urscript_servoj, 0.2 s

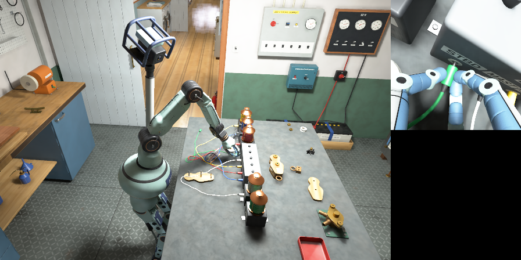R joints -28 34 117 71 -22 41, 524 193 48, 59 -6 -80, -2 -100 6, 6, tips 0 -23 145, 6 1 147, -4 2 146. Torso joints 309. Base. Camera 352 -1206 1196, -7 82 -57, 100 9 1
servoj([-0.4873, 0.5853, 2.0445, 1.2423, -0.3893, 0.7174])
rq_move(243)
set_thumb([0.000, -0.023, 0.145])
set_index([0.006, 0.001, 0.147])
set_middle([-0.004, 0.002, 0.146])
set_torso([0.309])
set_base([0.000, 0.000, 0.0000])

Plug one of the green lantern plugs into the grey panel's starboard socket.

servoj([-0.4817, 0.5929, 2.0279, 1.2542, -0.3845, 0.6992])
rq_move(221)
set_thumb([0.000, -0.004, 0.137])
set_index([-0.022, -0.012, 0.125])
set_middle([0.021, -0.012, 0.126])
set_base([0.000, 0.000, 0.0001])
